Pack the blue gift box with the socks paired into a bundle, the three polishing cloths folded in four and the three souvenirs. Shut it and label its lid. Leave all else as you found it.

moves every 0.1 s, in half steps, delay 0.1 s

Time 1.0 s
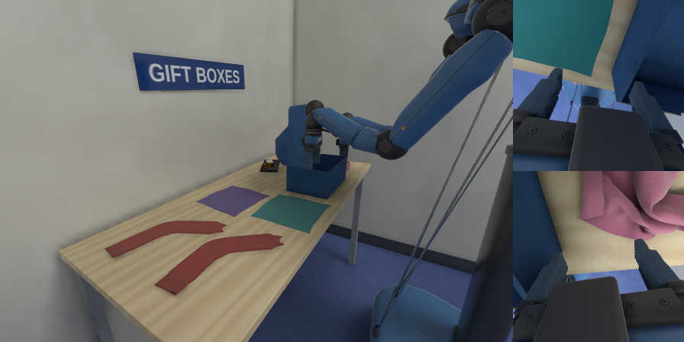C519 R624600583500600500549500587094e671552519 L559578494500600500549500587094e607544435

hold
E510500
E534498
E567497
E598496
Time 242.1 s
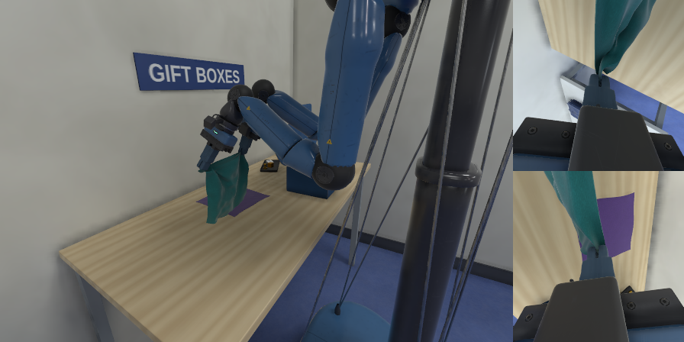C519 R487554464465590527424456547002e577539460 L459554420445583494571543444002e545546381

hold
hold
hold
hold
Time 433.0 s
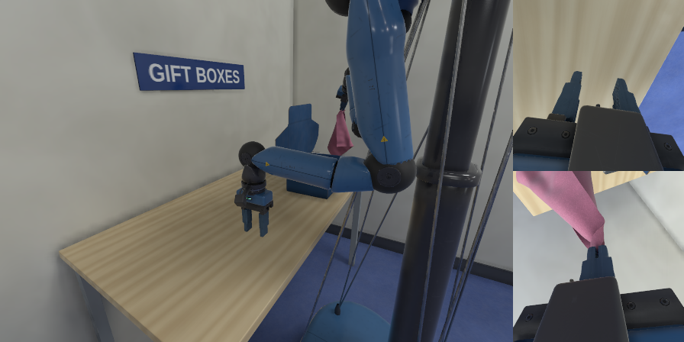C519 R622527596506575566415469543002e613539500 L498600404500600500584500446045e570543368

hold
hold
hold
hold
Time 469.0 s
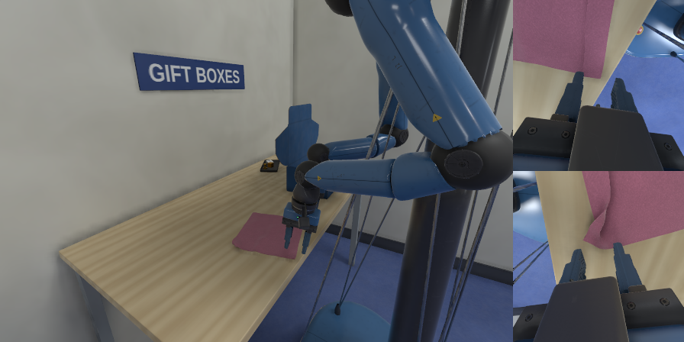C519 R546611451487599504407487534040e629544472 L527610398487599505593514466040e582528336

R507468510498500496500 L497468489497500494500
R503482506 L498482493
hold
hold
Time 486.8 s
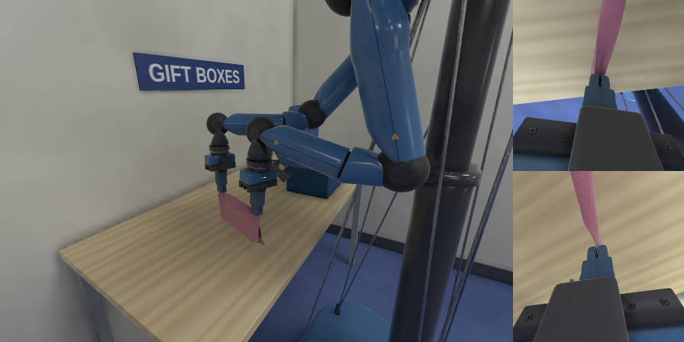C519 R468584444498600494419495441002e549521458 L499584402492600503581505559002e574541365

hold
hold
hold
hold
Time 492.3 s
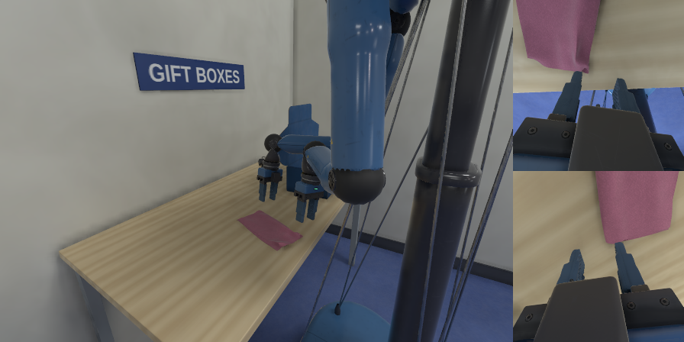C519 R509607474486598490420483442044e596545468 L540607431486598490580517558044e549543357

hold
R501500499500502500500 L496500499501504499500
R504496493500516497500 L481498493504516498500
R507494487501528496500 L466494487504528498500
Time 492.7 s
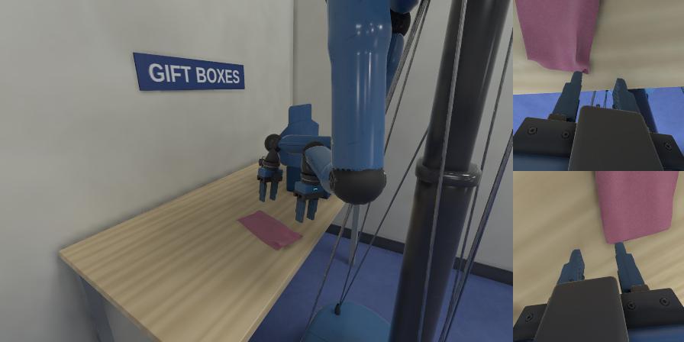C519 R509607473486599490419483444044e596545468 L539607431487599491582516556044e549543357

R510494484503532494500 L457492481506534497500
R511494483501534493500 L453494477504534496500
R511492483500534494500 L448494476504534496500
R512492481501534496500 L447492477506534497500
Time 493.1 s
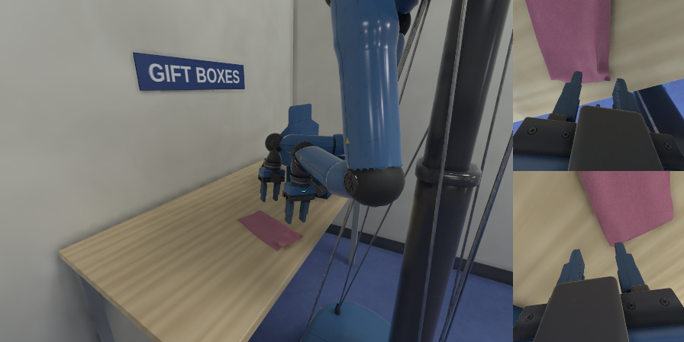C519 R511606470488599495407487466044e597545468 L529606427488599497593512534044e554542351

R514492480501534496500 L446492479506534497500
R514492480500534494500 L447492480506534497500
R511494480500534494500 L452492484506534497500
R511496480503534494500 L456494488506534497500
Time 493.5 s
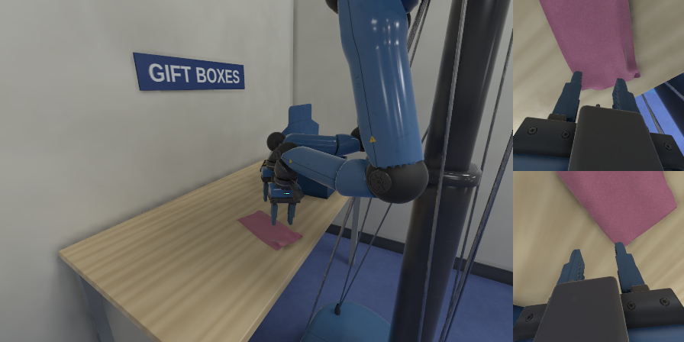C519 R514604466491600498401491491044e599545467 L518604422492600505599508509044e564540352

R509496481503534494500 L460496498506536497500
R508498480500534494500 L466498504503536497500
R507500479498534496500 L472502512503534497500
R507504479497532497500 L476504516504534496500
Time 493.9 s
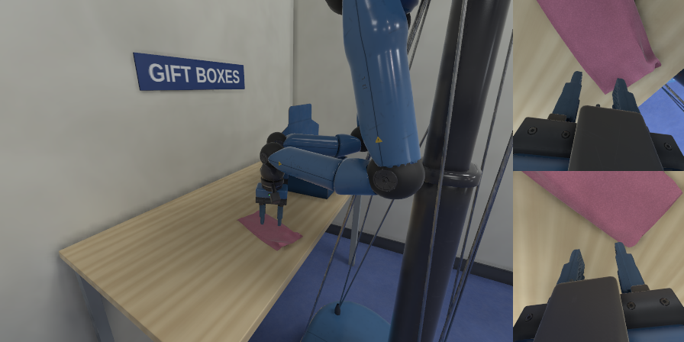C519 R516604461495600501402495518044e599545466 L509603422497599510598505483044e567542358

R504508479496532499500 L476506519504534496500
R504510476497534500500 L478508520504534496500
R502512474497534500500 L479512522501534496500
R504514476496534499500 L479514522501534496500
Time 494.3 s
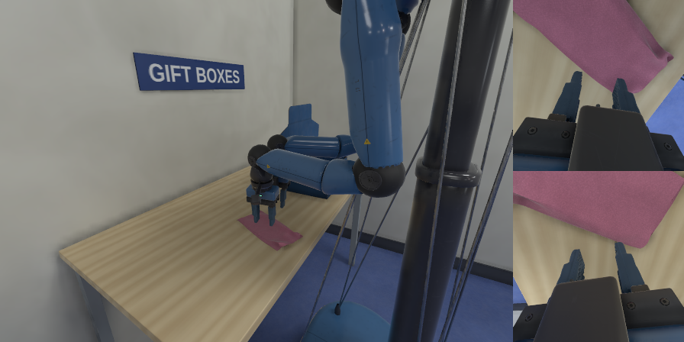C519 R517605456495600500409496542044e599545465 L504605427504599513591502458044e563544365

R502514477496534499500 L482514522504534496500
R501516479496534499500 L484514520504534496500
R501514479497534500500 L485514519504534496500
R501512482497534500500 L488512516504534496500
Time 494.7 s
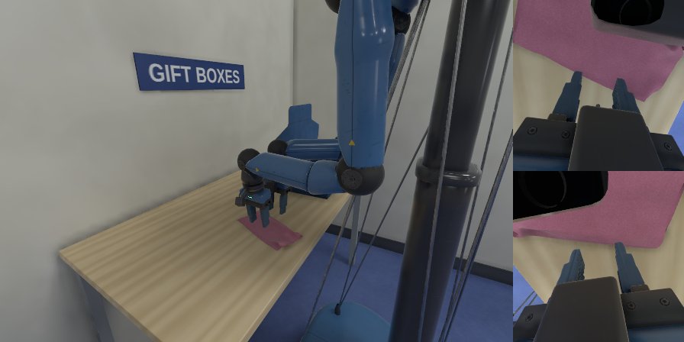C519 R517608452496600498422498562044e598545465 L501608431510599513578501438044e556545372

R501510484496532499500 L490510513503534494500
R501506487496530499500 L493508510503530494500
R501504493497518500500 L494504506501516499500
hold
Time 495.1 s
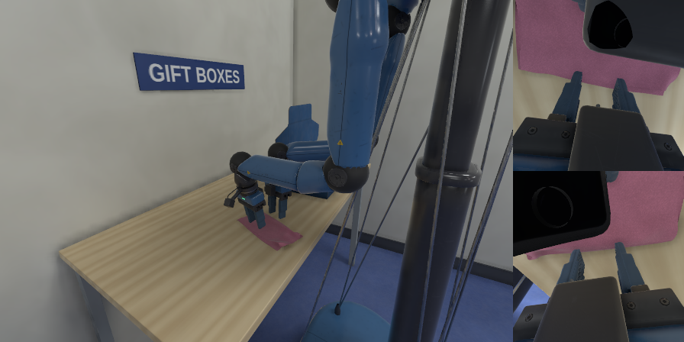C519 R517611448496600497441500580044e598545464 L498611434517598512559500419044e551546377

L501500499500500500500
hold
R500502500
R500510500 L500510500
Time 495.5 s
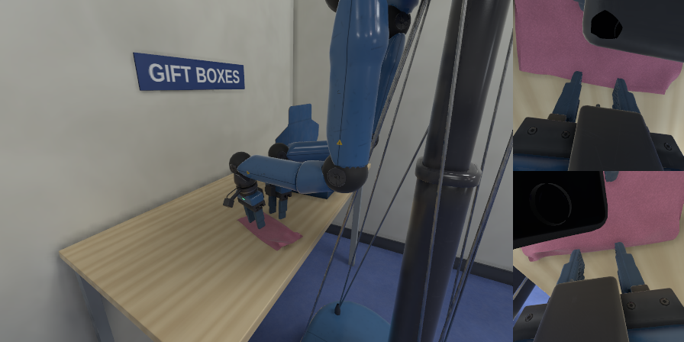C519 R517611448496600497441500581044e598545464 L498611434517598512559500419044e550546377

R499518501 L499520499
R499524501 L497524500
R500526500 L499524499
R500522497 L499520499
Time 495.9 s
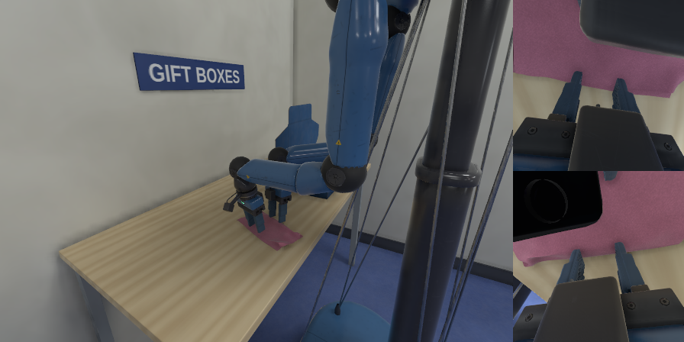C519 R517615448496600496441500581044e597545464 L498615434517598512559499419044e550546377

R499516499 L499516499
R500512500 L500512500
R500508500 L500508500
R500506500 L500506500
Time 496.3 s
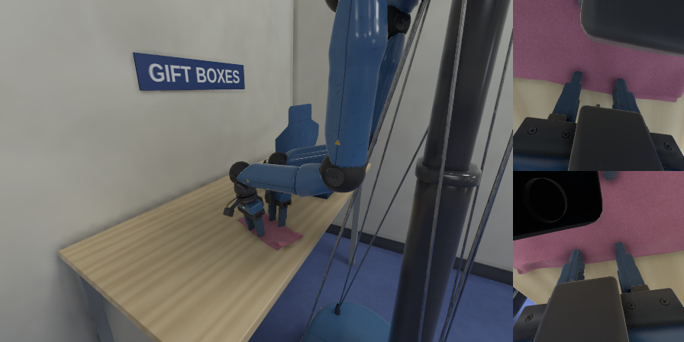C519 R517619448496600496441500581044e597545464 L498619434517598512559500419044e549546378

hold
hold
R500504500500500500490 L500506500500500500490
R501504501500500500490 L500506500500500500490
R501504501500500500490 L500504500500500500490
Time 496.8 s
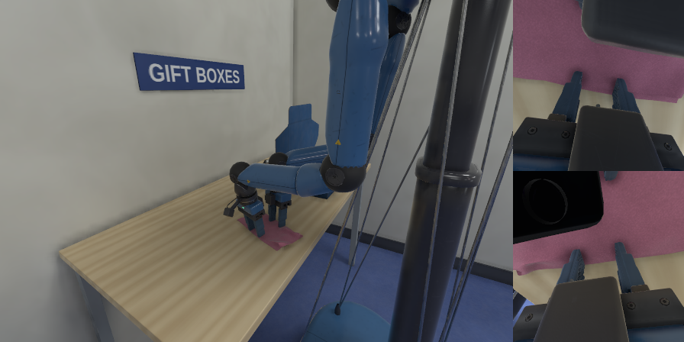C519 R517619448495600497441500581044e596545464 L498619434517598512559500419044e549546378

hold
hold
hold
R500504500501500499494 L500506500500500500494
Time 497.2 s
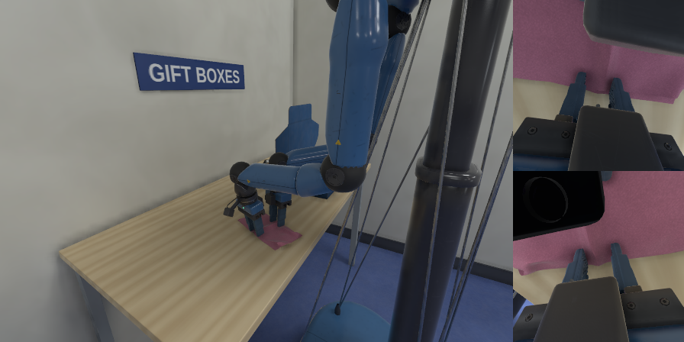C519 R517619448495600497441500581034e597545464 L498619434517598512559500419034e549546378

hold
hold
hold
hold
hold
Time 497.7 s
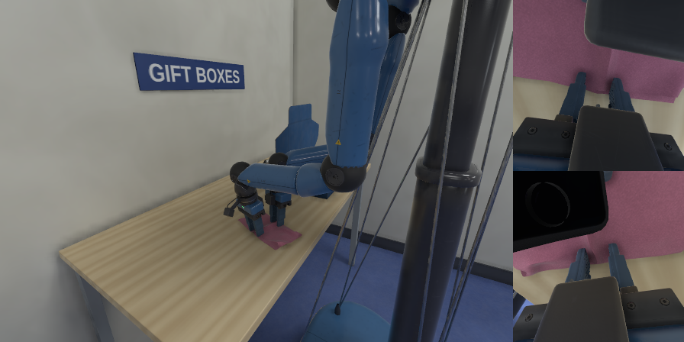C519 R517619448496600497441499581029e596545464 L498619434516598512559500419034e549546378

hold
hold
R501504501499500499492 L501504499499500499492
hold
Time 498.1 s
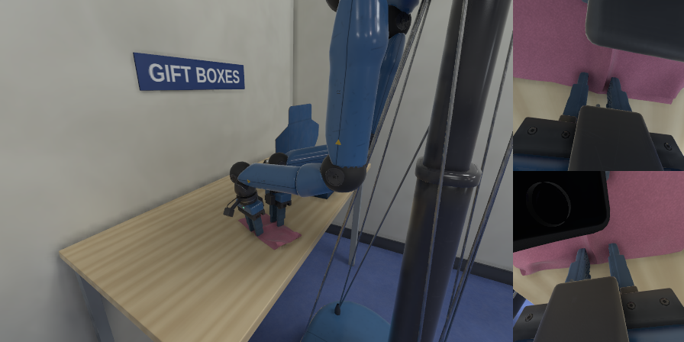C519 R517619448496600497441500581029e596545464 L498619434516598512559500419029e549546378

R501504501500500500492
hold
R503502500
hold
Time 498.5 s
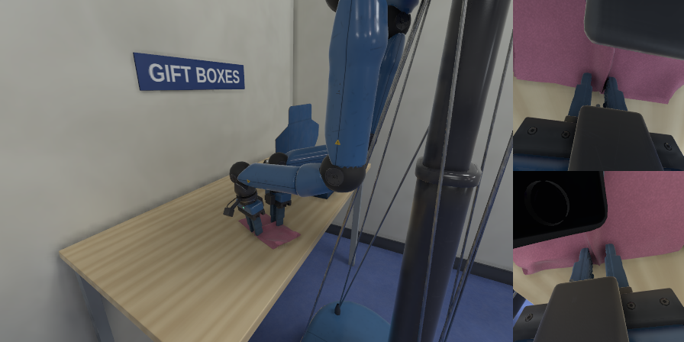C519 R517619448495600497441500581021e596545464 L498619434517598512559500419021e549546378

hold
R500504500500500500492 L500504500500500500492
hold
hold
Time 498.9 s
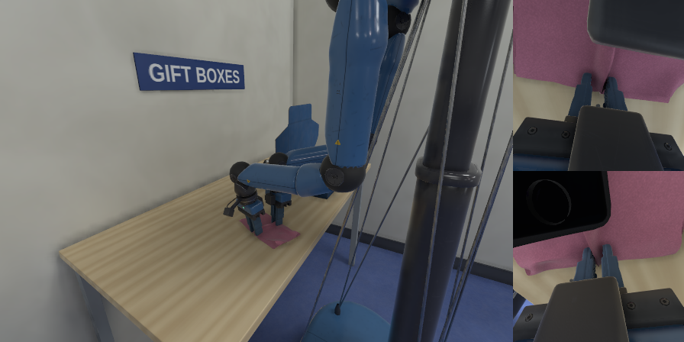C519 R517619448495600497441500581013e596545464 L498619434517598512559500419021e549546378

hold
hold
hold
R501502501499500499493 L501504499500500500493
R501502501499500499493 L501504499500500500493
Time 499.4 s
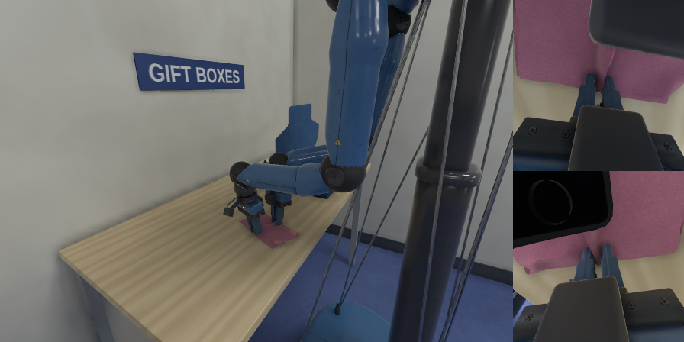C519 R517619448495600497441500581013e597545464 L498619434516598512559500419013e549546378

R500502500500500500494
hold
R503504500
hold
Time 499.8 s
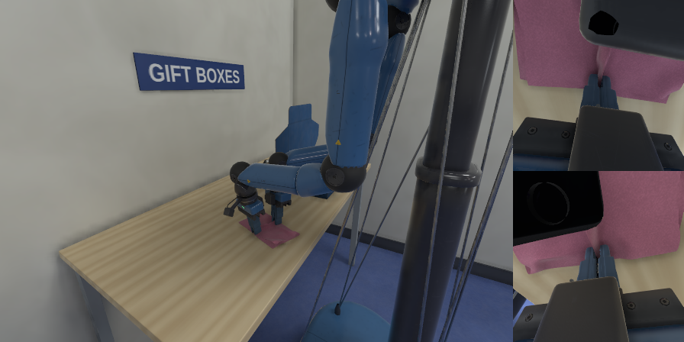C519 R517619448495600497441500581007e597545464 L498619434516598512559500419004e549546378

hold
hold
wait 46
R500486503500498497500 L499486501499498499500
R496466507500496497500 L496466502
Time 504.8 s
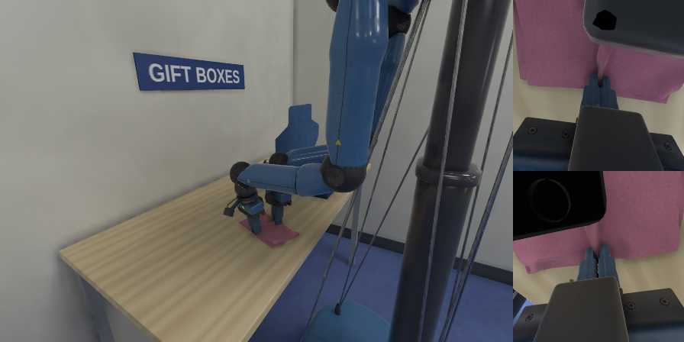C519 R517619448495600497441500581007e597545464 L498619434516598512559500419004e549546378

R492454509501496499500 L493452504500496500500
R490450507500496500500 L493450504500494500500
R492450509500496500500 L492450506500496500500
R489454512500494500500 L492454509500494500500
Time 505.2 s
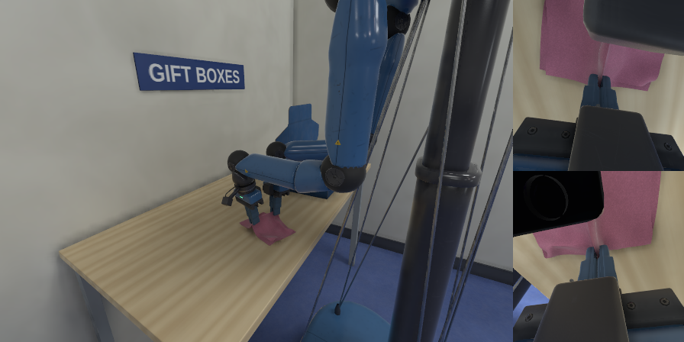C519 R515609449496600496438500579005e597545464 L496608435516598513562500421004e549546377

R482458519500486500500 L489458512500486500500
R477460527501478499500 L485460519501480499500
R470462538501476499500 L481462526501478499500
R463464545500476500500 L480464530499476499500
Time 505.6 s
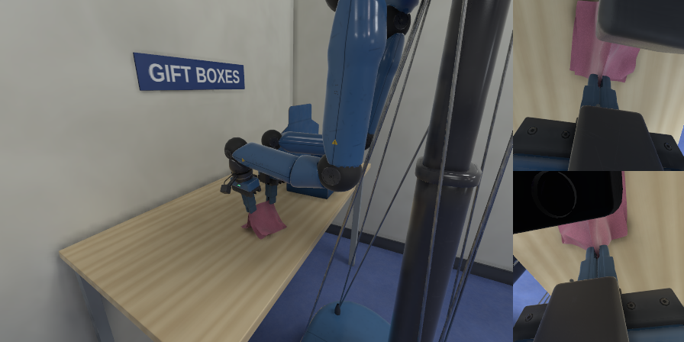C519 R511599454496600496429500571005e594544465 L494599438515598515570500429004e548546379

R460466551500476500500 L480466536499476499500
R459466555501476499500 L481468537500476500500
R459468552501476501500 L481468537500476500500
R462472549501476501500 L481472534500476500500
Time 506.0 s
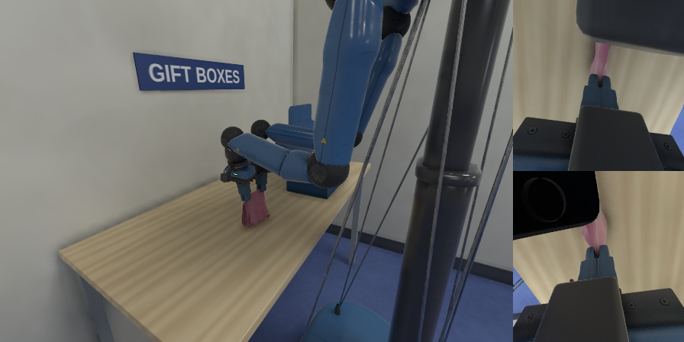C519 R502592466497600495417500556005e584542467 L489592446512598517582500443004e543545383

R469478542500476500500 L484478529500476500500
R475482532500478500500 L486482523500478500500
R488490516 L495490511500486500500
R497494506503496500500 L497496503
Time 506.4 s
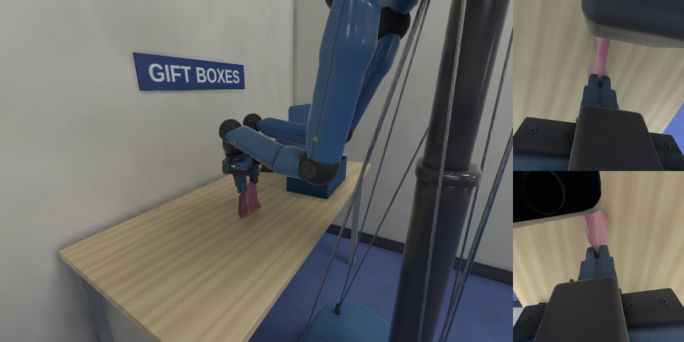C519 R496587474498600495409500542005e577539470 L486587452509598519591499458004e538545387

hold
hold
L501500499
hold
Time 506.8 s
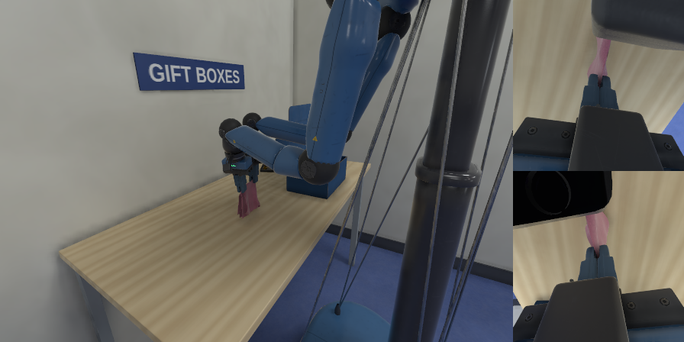C519 R496587474498600496409500541005e576539470 L486587452509598519591500458004e538545388

hold
hold
R501500501
hold
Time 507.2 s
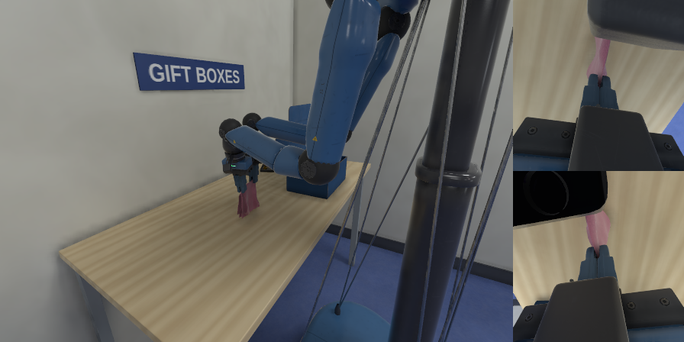C519 R496587474498600496409500541005e576539470 L486587452509598519591500458004e538545388

hold
R500500500
hold
hold
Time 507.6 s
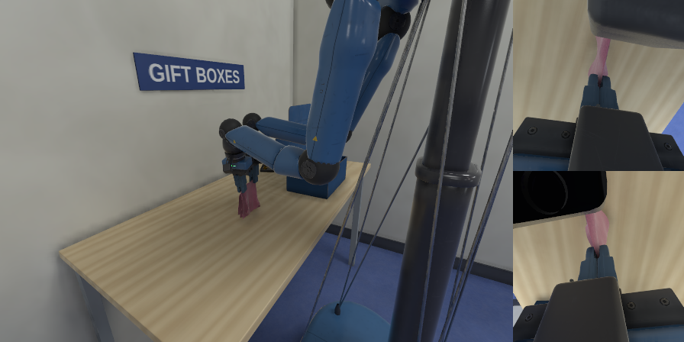C519 R496587474498600496409500541005e576539470 L486587452509598519591500458004e538545388

hold
hold
R506510497500500503500 L506508497501500501500
R511518497502500504500 L510518496502500504500
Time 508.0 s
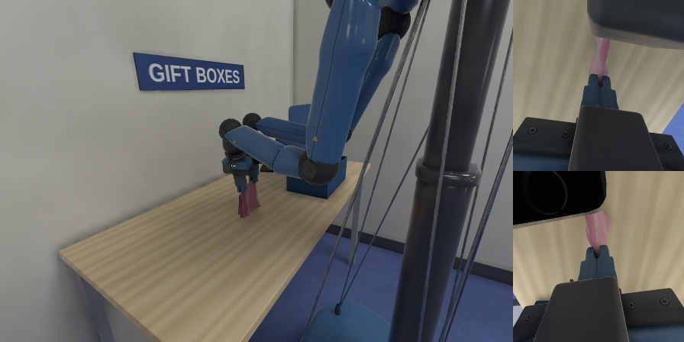C519 R496587474498600496409500541005e576539470 L486587452509598519591500458004e538545388

R515522495502500504500 L515522493502500504500
R518520492502500504500 L520520491502500504500
R529520487503500506500 L527518487502500507500
R538516483504500507500 L536516482503500508500
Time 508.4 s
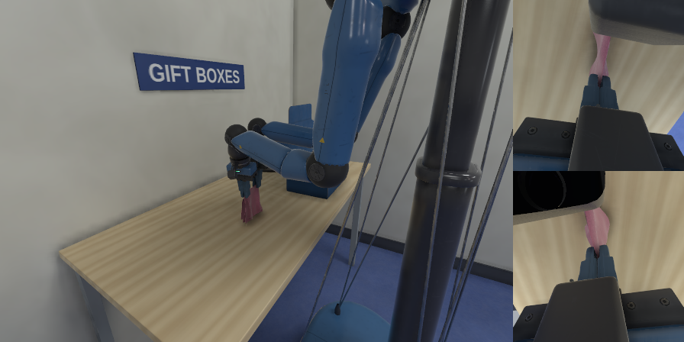C519 R500592473494600497409496541005e581541469 L490592450506598520591503458004e542545384

R545516479503500508500 L545516479504500510500
R549516478503500508500 L550516476503500508500
R550520479506500508500 L549520478504500507500
R546524480506500508500 L546524480504500507500
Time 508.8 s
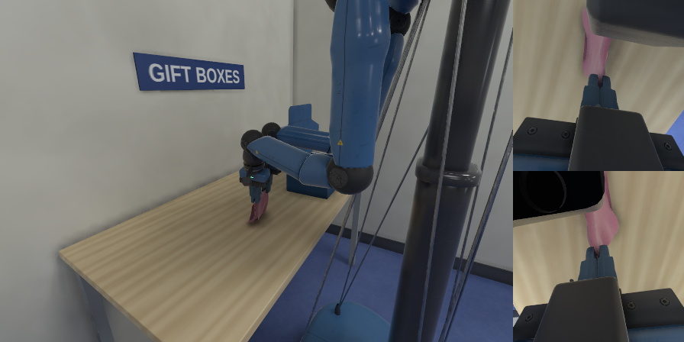C519 R510596468488599500409489541005e594544467 L499595446499597523590510459004e552546374

R543530481503500508500 L543528481503500508500
R542532482503500508500 L542532479503500508500
R542536482503500508500 L543536481503500508500
R543540481503500508500 L543540481504500510500
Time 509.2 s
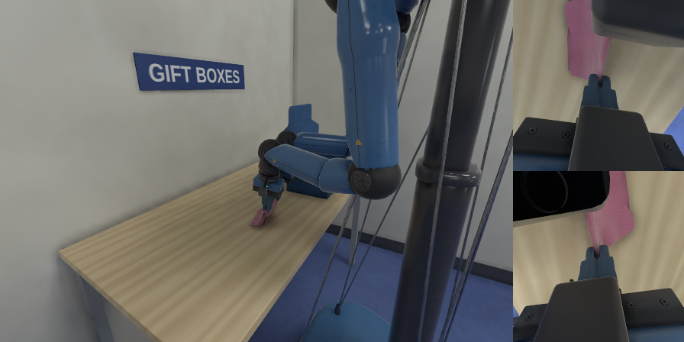C519 R519603464482598503410482541005e608546466 L509602441493596526590517459004e560544363

R543540481503500508500 L543540481506500508500
R541538481503500508500 L541540481504500507500
R538538483503500506500 L538538483503500506500
R535536486502500504500 L535534484503500506500
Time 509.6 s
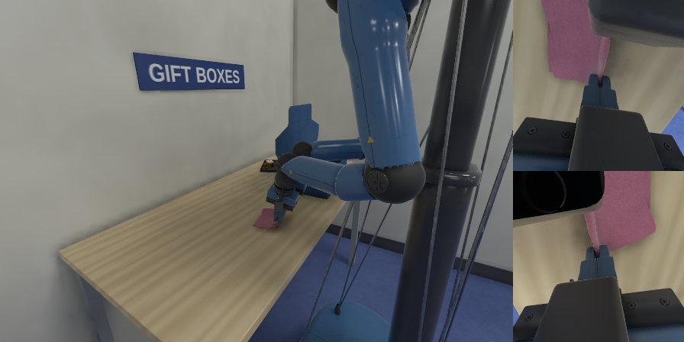C519 R528611459476597506412476540005e620545468 L518611437487595529588524460004e563541352

R529528487502500504500 L529528487502500504500
R524520490502500504507 L524520490502500504508
R514510494 L513510493
R506504497500500500521 L506504497500500500522
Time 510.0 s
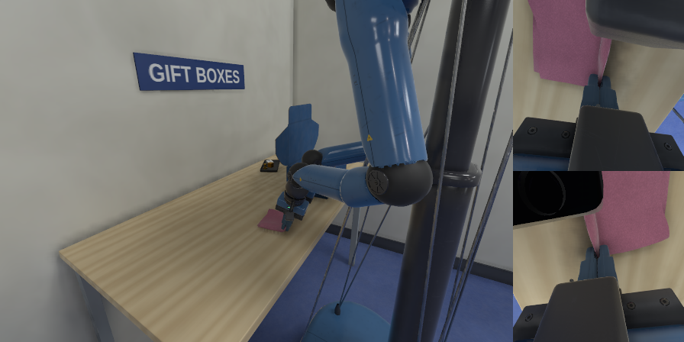C519 R534617457473596507413472540005e626544470 L524617434484594530587528460004e562539346

R504498498 L506500497
R508496497500500500515 L508496497500500500533
R510494496 L510492496
R510490496 L511490494499500499505
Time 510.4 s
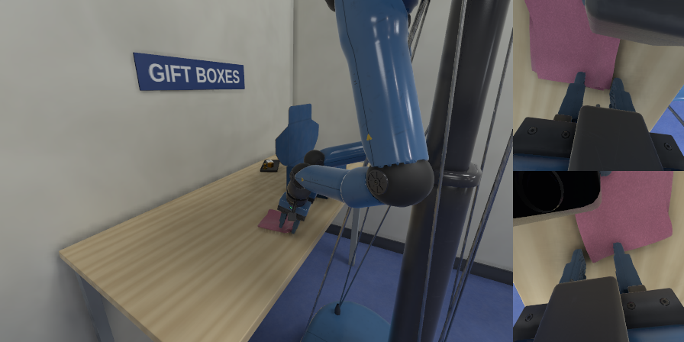C519 R536617456473596507413473540040e627544471 L525616434484594530587528460040e561538344

R513482495497498494500 L511482494497500494500
R511474497494498489500 L510474496495500487500
R510466498494500486500 L508466494494500486500
R510460498494500486504 L506460494494500486503
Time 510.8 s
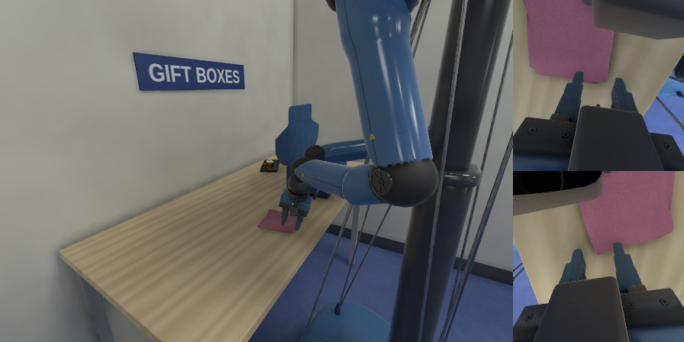C519 R538612455478597504411478540040e628544471 L528612432490596528589521460041e562538343

R508464500494500486500 L507464493494500486500
R508470500494500486500 L507472496494500486500
R506482500 L504482498
R501494499498500496500
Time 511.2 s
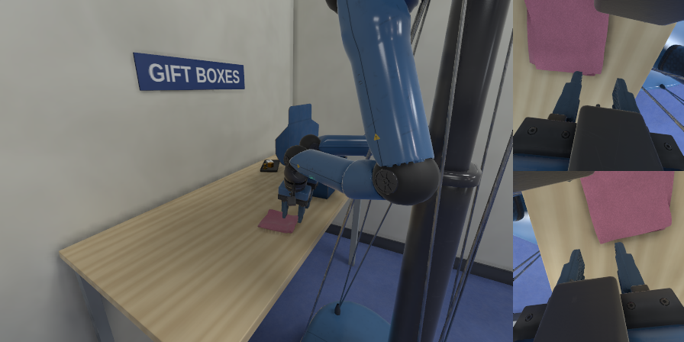C519 R540605455487599500409489541044e626544469 L529604431499597524590511459044e564538345

hold
hold
hold
hold
R499500499 L484498485494504500500
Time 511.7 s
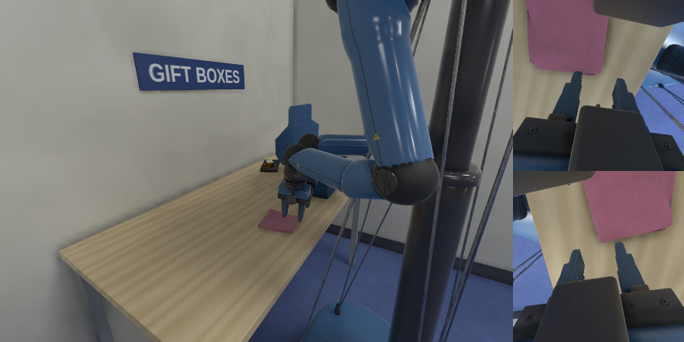C519 R540605455489599499409490541044e625544469 L529604431499597523590511459044e564538346

R496502493 L468496467489506500500
R491504486501498499500 L459496461489506500500
R487508482503496497497 L457496459489506500500
R481514476503496497500 L452494455486508500500
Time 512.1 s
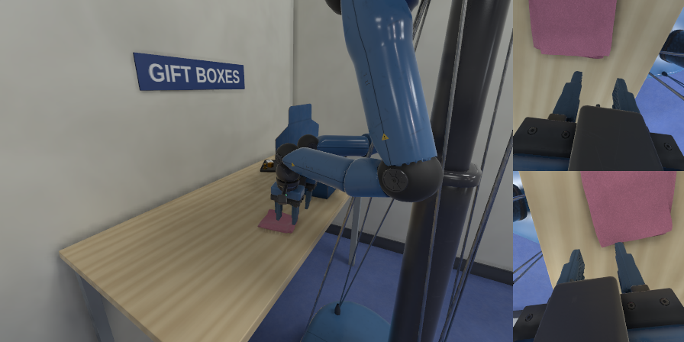C519 R539605453489599500409490540044e624545469 L522603424500599517589508454044e568539349

R477518472503496497500 L451494453486508500500
R477522472501496496500 L451494453487506502500
R477524475500494497500 L452494455487506502500
R481526479501494499500 L457492459486508500500
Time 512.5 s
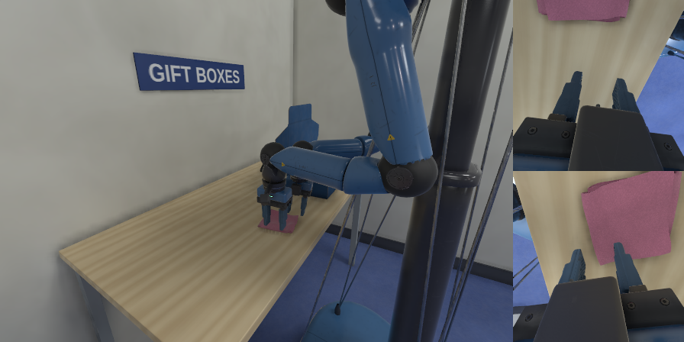C519 R534609448492600502408492537041e616546468 L513602415501600508586504450044e572540357

R488524486503496497500 L458494463486508500500
R494524494 L461494468
R499524499 L463494473
R500522500 L468494478499500501500
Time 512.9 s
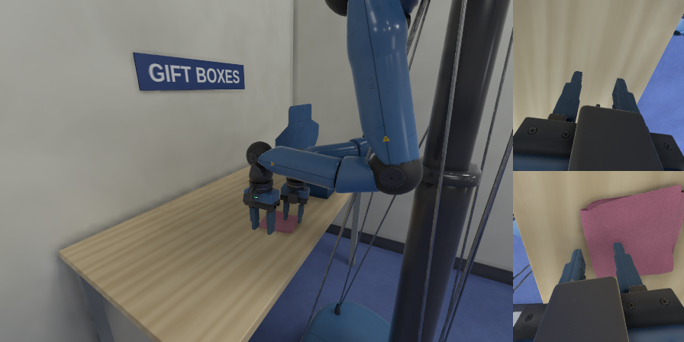C519 R531615445494600503406493534041e611546467 L504601407501600501584500445044e571542364

R500518500 L474494484
R500514500 L486496489
R500510500
hold
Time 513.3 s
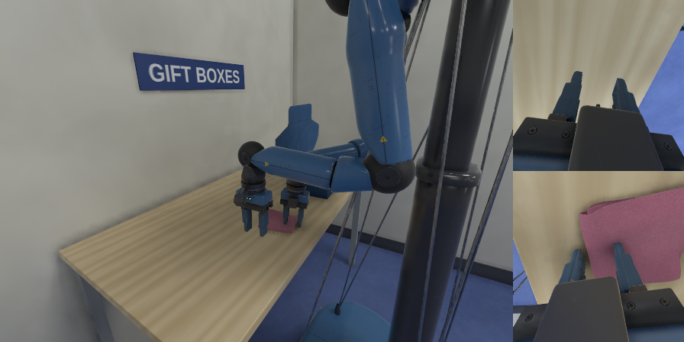C519 R531619445494600503406493534041e610546466 L498600403500600500584500445044e569543368

R500502500500500500492
hold
hold
hold
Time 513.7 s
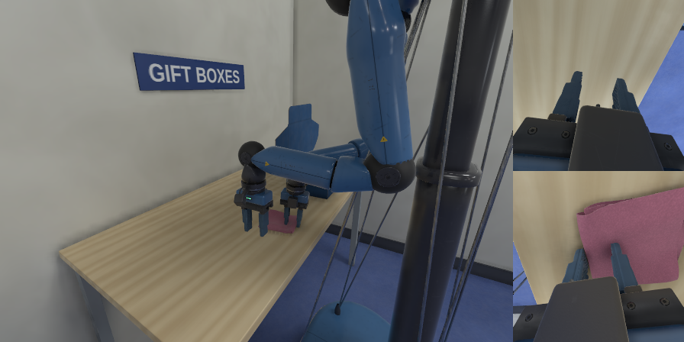C519 R531619445493600503406493534034e610546466 L498600403500600500584500445044e569543368

R501502501500500500492
hold
R500504500500500500494
R499502501
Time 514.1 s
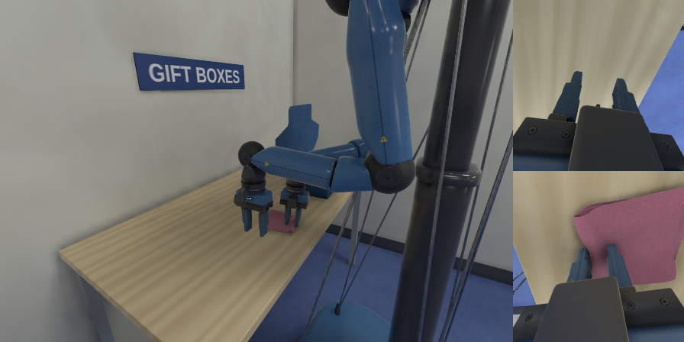C519 R531619445493600503406492534020e610546466 L498600403500600500584500445044e569543368

hold
hold
R499502501499500499493
hold
hold
